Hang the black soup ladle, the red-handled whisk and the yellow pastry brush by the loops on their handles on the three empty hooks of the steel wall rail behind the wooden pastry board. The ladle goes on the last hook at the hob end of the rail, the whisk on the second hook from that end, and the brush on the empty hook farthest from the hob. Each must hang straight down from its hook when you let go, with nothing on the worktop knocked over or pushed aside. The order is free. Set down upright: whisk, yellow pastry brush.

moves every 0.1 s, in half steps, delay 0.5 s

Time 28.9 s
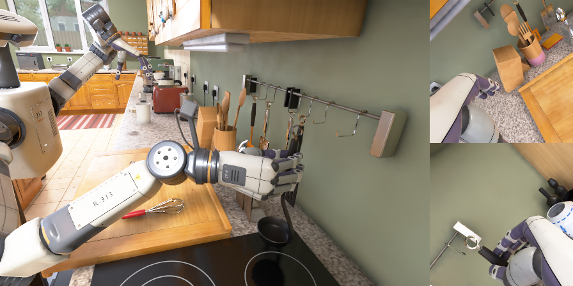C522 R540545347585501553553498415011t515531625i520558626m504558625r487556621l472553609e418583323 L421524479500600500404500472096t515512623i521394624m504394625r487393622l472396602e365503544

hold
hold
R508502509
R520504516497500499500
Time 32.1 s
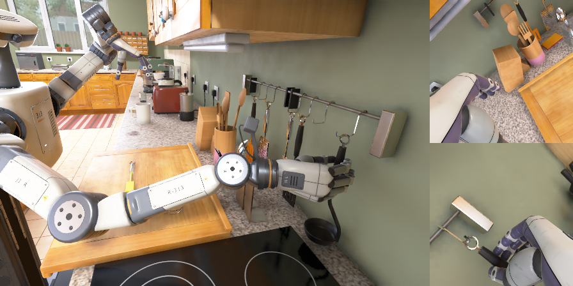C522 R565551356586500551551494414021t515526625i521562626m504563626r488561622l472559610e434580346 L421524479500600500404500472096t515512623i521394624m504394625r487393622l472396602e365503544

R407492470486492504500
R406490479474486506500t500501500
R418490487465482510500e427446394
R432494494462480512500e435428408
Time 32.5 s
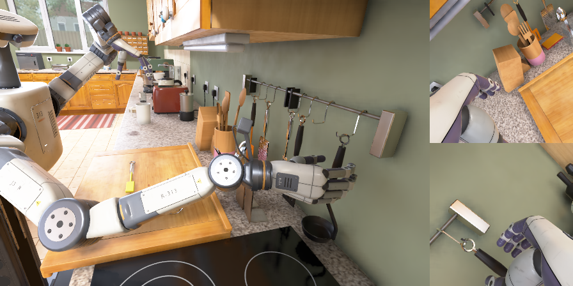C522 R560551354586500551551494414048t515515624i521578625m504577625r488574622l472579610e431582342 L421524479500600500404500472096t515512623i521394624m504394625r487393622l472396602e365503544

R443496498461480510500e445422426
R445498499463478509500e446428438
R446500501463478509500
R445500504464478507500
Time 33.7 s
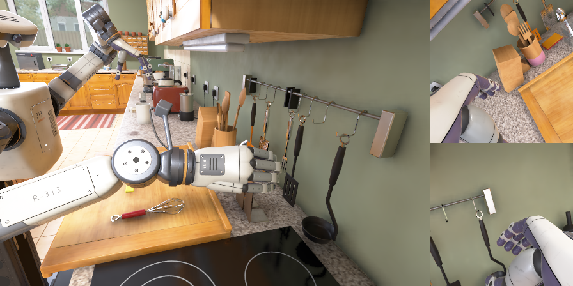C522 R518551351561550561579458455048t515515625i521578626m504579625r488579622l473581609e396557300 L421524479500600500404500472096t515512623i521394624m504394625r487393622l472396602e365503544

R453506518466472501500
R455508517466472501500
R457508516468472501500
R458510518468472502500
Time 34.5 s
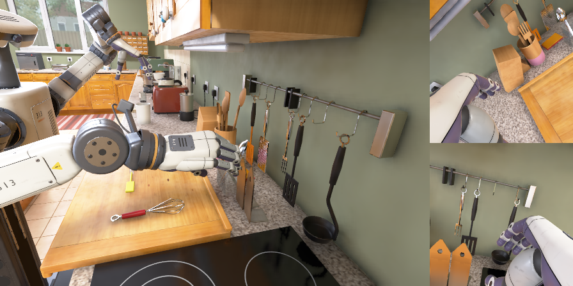C522 R499554356540578548587450507048t515515625i521578626m504579625r488579622l473581609e387550296 L421524479500600500404500472096t515512623i521394624m504394625r487393622l472396602e365503544

R461514521472468501500
R463516520472468501500
R462516518475466502500
R462516518475466502500
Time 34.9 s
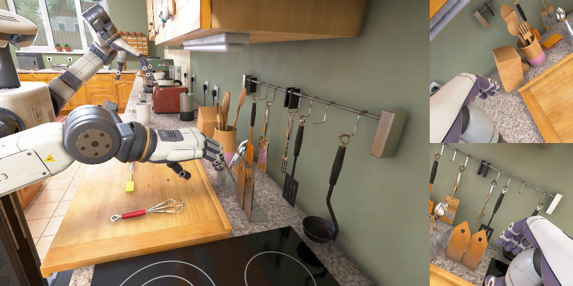C522 R491556359533586540583454531048t515515625i521578626m504579625r488579622l473581609e386549295 L421524479500600500404500472096t515512623i521394624m504394625r487393622l472396602e365503544

R464518517477464501500
R465518519477464501500
R467520518479464502500
R468520518479464502500
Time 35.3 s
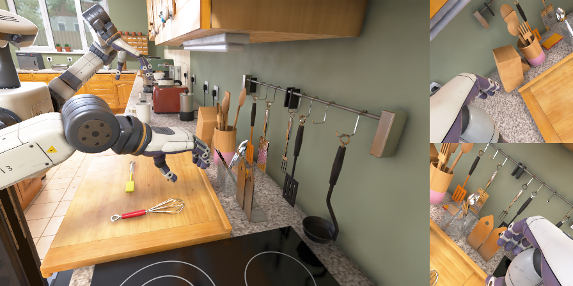C522 R482560363524593527572464560048t515515625i521578626m504579625r488579622l473581609e387550296 L421524479500600500404500472096t515512623i521394624m504394625r487393622l472396602e365503544

R470522517482462503500
R470522517482462503500
R470524517484462504500
R469524515484460504500
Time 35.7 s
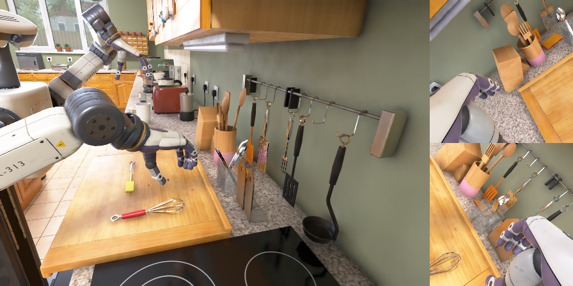C522 R475564366518597517555476580048t515515625i521578626m504579625r488579622l473581609e390552297 L421524479500600500404500472096t515512623i521394624m504394625r487393622l472396602e365503544

R471526514485460506500
R473526514487460505500
R477528512490460507500e529512516
R477530512492458508500e526510515
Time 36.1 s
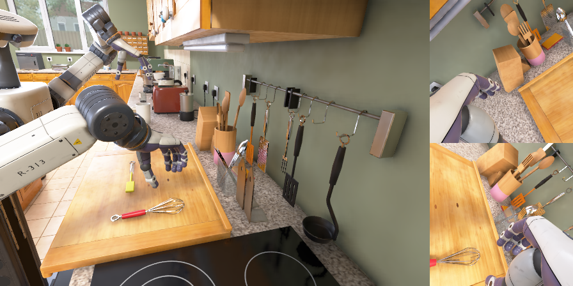C522 R468568369513599509532488594048t515515625i521578626m504579625r488579622l473581609e395554299 L421524479500600500404500472096t515512623i521394624m504394625r487393622l472396602e365503544

R477532512493458509500
R474538511495460509500
R472550512497466508500
R471564508499472507500
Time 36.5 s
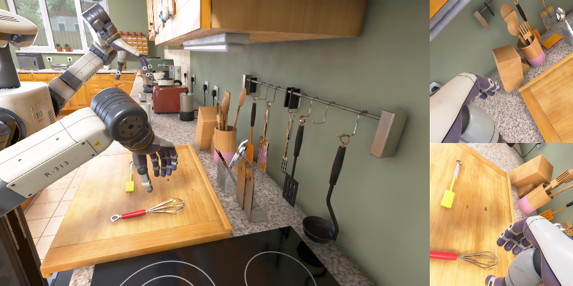C522 R463574372508600503505497600048t515515625i521578626m504579625r488579622l473581609e401557302 L421524479500600500404500472096t515512623i521394624m504394625r487393622l472396602e365503544

R474562506498484505500
R483552501499494503500
R491530499
hold
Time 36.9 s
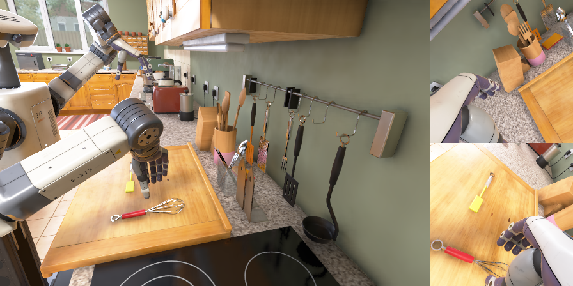C522 R458581374502600500478500598048t515515625i521578626m504579625r488579622l473581609e405560305 L421524479500600500404500472096t515512623i521394624m504394625r487393622l472396602e365503544

hold
R500500500
hold
R496510502t500505500i500494500m500495500r500495500l500494500
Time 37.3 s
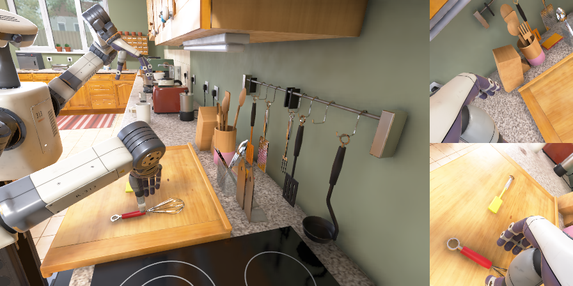C522 R454592375500600500471500596048t515515625i521578626m504579625r488579622l473581609e403562304 L421524479500600500404500472096t515512623i521394624m504394625r487393622l472396602e365503544

R491526504
R488538503t500505500i500494500m500495500r500495500l500494500
R492540501t500505500i500494500m500495500r500495500l500494500
R496530502t500504500i500494500m500495500r500495500l500495500
Rt500504500i500494500m500495500r500495500l500495500
Rt500505500i500494500m500495500r500495500l500495500
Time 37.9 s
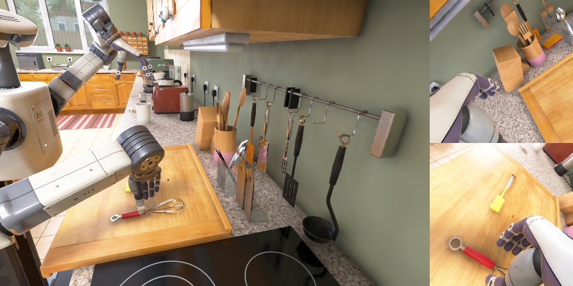C522 R453594375500600500471500596041t515519625i521574626m504575625r488575622l473576609e402561303 L421524479500600500404500472096t515512623i521394624m504394625r487393622l472396602e365503544

Rt500505500i500493500m500495500r500495500
Rt500505500i500493499m500495500r500495500l500495500
Rt500505500i500492499m500495500r500495500l500496500
Rt500505500i500493499m500495500r500495500l500496500
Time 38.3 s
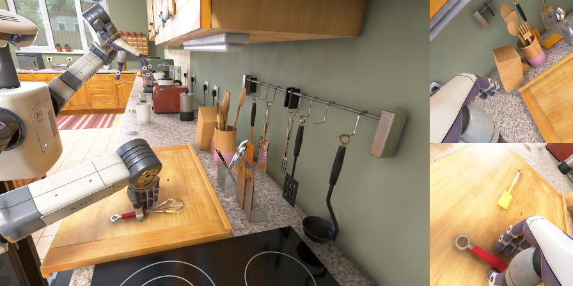C522 R452599375500600500471500596031t515523625i521568626m504569625r488569622l473570609e400562302 L421524479500600500404500472096t515512623i521394624m504394625r487393622l472396602e365503544

Rt500505500i500495500m500495500r500495500l500496500
Rt500506500i500495500m500495500r500495500l500496500
Rt500501499i500501500m500495500r500495500l500496500
Rm500495500r500495500l500496500
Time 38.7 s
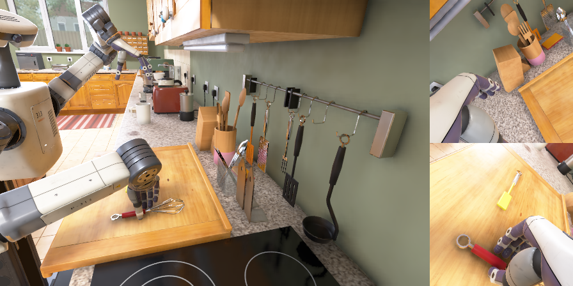C522 R452599375500600500471500596018t515529625i521561625m504563625r488563622l473565609e400562302 L421524479500600500404500472096t515512623i521394624m504394625r487393622l472396602e365503544

Rt500504499i500499499m500499500r500494500l500495500
Rt501511498i500494499m501499499l500494500
Rt501518496i500491498m501498499
Rt502521494i499490497m501496498r500497499
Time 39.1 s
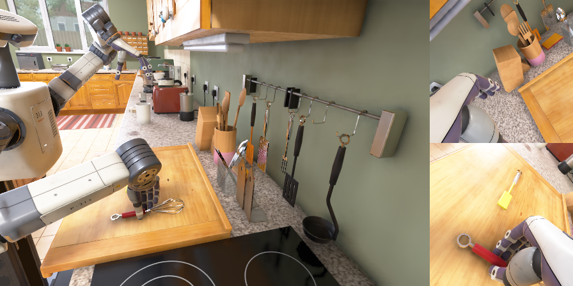C522 R452599375500600500471500596012t515530625i521557626m504558625r488558622l472560609e400562302 L421524479500600500404500472096t515512623i521394624m504394625r487393622l472396602e365503544

Rm500496498
Rt501519494i499490496r501496498
hold
Rm500496498
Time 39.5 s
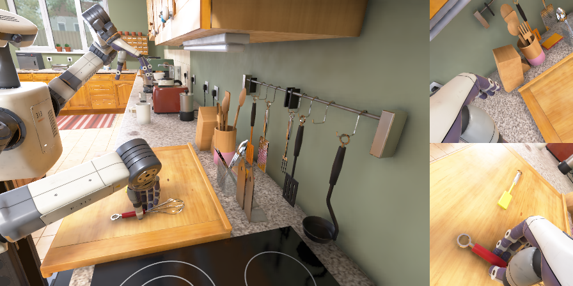C522 R452599375500600500471500596010t515531625i521557626m504556625r487552622l472553609e400562302 L421524479500600500404500472096t515512623i521394624m504394625r487393622l472396602e365503544

R500500500
R502480499
R504454498500502500500
R509428496501510497500
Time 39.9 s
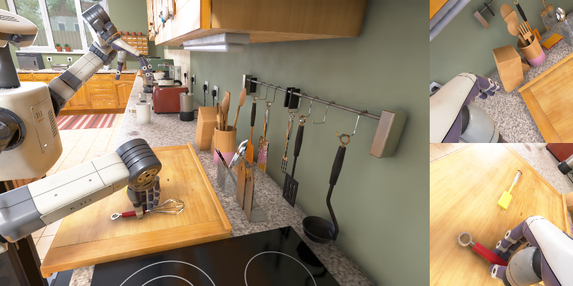C522 R452599375500600500471500596009t515532625i521557626m504556625r488551622l472553609e400562302 L421524479500600500404500472096t515512623i521394624m504394625r487393622l472396602e365503544

R510418493500520494500i500489496r500498499
R512428493501532491500
R510446493502538490500
R512460493505540491500
R512464493506540493500
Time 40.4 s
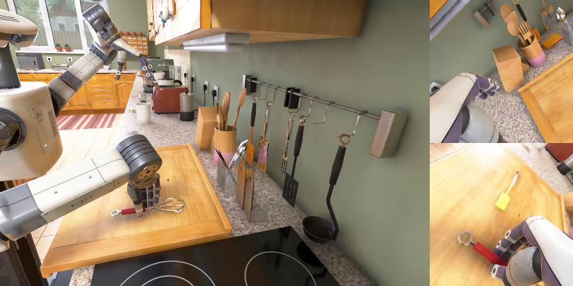C522 R452596375500600500471500596009t515532625i521557626m504556625r488551622l472553609e401562303 L421524479500600500404500472096t515512623i521394624m504394625r487393622l472396602e365503544

R514466492508542492500
R515468494510540493500
R514470492510540493500
R516470491513540495500
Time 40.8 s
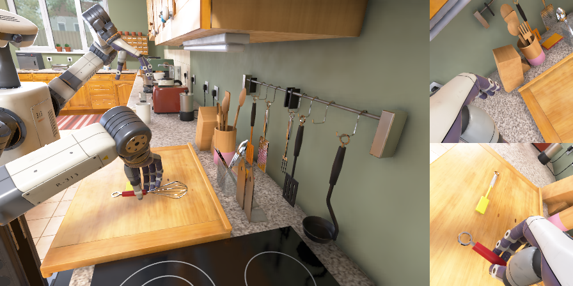C522 R454582374505600500490501599009t515532625i522557626m504556625r487552622l472553609e399558301 L421524479500600500404500472096t515512623i521394624m504394625r487393622l472396602e365503544

R518470490513540495500
R518472490516538496500
R519474490516538496500
R519476490518538497500
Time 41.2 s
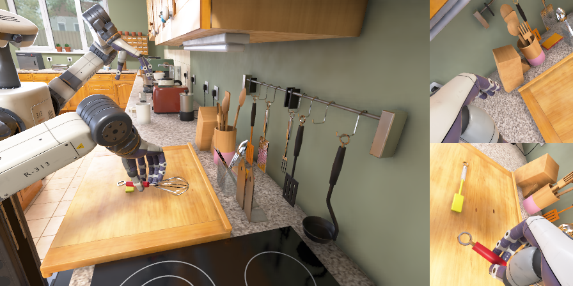C522 R457575373509600503518495598009t515532625i522557626m504556625r487552622l472553609e392553298 L421524479500600500404500472096t515512623i521394624m504394625r487393622l472396602e365503544

R522476491520536496500
R521478489521536498500
R523478488521536498500
R523478488523534497500
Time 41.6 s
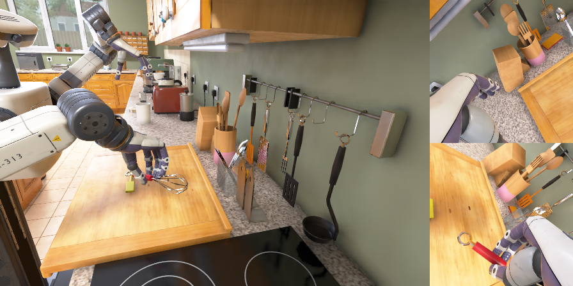C522 R461568371515598510546485587009t515532625i522557626m504556625r487552622l472553609e384547295 L421524479500600500404500472096t515512623i521394624m504394625r487393622l472396602e365503544

R526478489525534498500e481496495
R526480489525534498500e486498497
R528482488525532498500e486496497
R528484488525532498500e487488499
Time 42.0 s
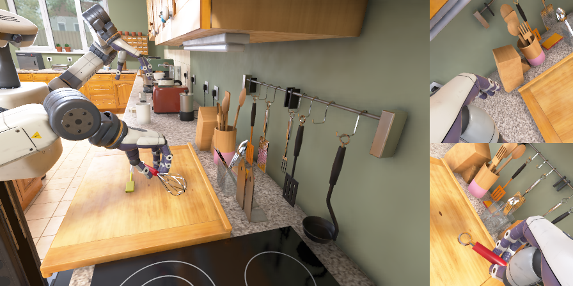C522 R466564369520596518566473570009t515532625i522557626m504556625r487552622l472553609e378544294 L421524479500600500404500472096t515512623i521394624m504394625r487393622l472396602e365503544

R528484488527532497500
R528482490527532497500
R530484489528530499500
R532486489530530498500
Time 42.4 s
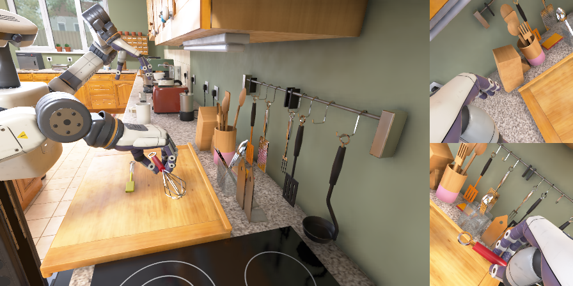C522 R471559367526592529580462547009t515532625i522557626m504556625r487552622l472553609e375543293 L421524479500600500404500472096t515512623i521394624m504394625r487393622l472396602e365503544

R532488489532528498500
R533488490532528498500
R533488490532528498500
R535490492531528496500t501518494i498488495
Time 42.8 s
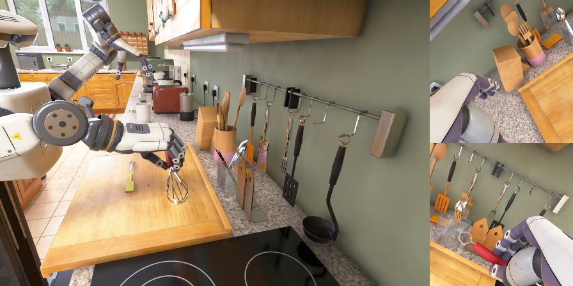C522 R477556365535585539587455521009t515532625i522557626m504556625r487552622l472553609e374541293 L421524479500600500404500472096t515512623i521394624m504394625r487393622l472396602e365503544

R535490492533526495500
R538490493533526497500
R540492492535526496500
R541494494533526495500
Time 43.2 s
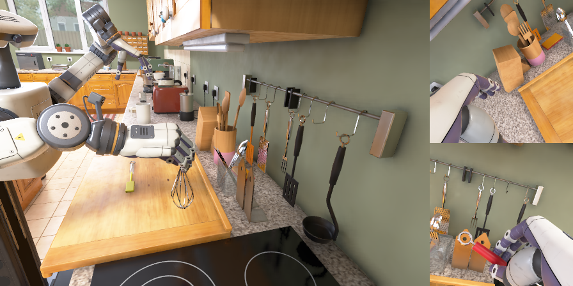C522 R483553364543577548588453498009t515532625i522557626m504556625r487552622l472553609e375542293 L421524479500600500404500472096t515512623i521394624m504394625r487393622l472396602e365503544

R542496495534524494500
R542494495534524494500
R543496495534524494500
R544496497534522492500
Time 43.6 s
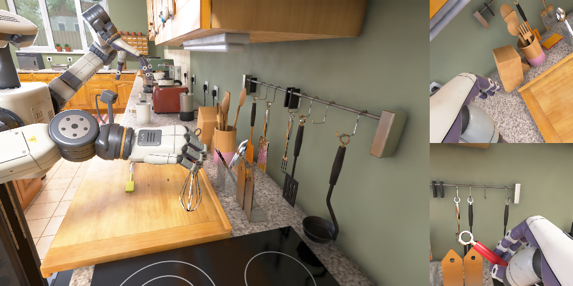C522 R491551362554564555584454472009t515532625i520557625m504556625r487551621l472553609e379545294 L421524479500600500404500472096t515512623i521394624m504394625r487393622l472396602e365503544

R549498499535522492500
R550500501535522492500
R550500501535522492500
R553500502537520489500
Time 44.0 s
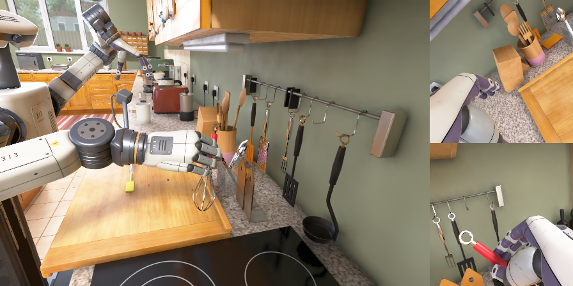C522 R500549361565549558576461448009t515532625i520557625m504556625r487551621l472553609e385550295 L421524479500600500404500472096t515512623i521394624m504394625r487393622l472396602e365503544

R558502504536520487500e559534536
R566504507534518488500t500518495e565540546
R583502513528516490500e575544559
R601506518522512491500e583556578
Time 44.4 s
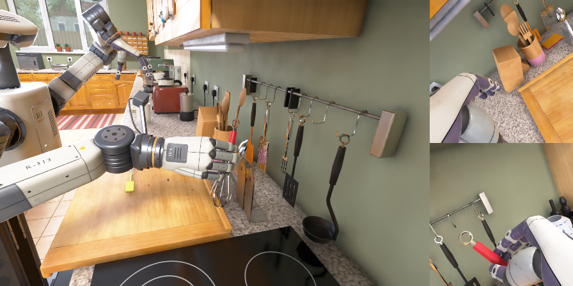C522 R511548361577529556563474427009t515532625i520557625m504556625r487551621l472553609e397557300 L421524479500600500404500472096t515512623i521394624m504394625r487393622l472396602e365503544

R605506523513508495500e581560589
R599508523e570552590
R578508519
R555504516
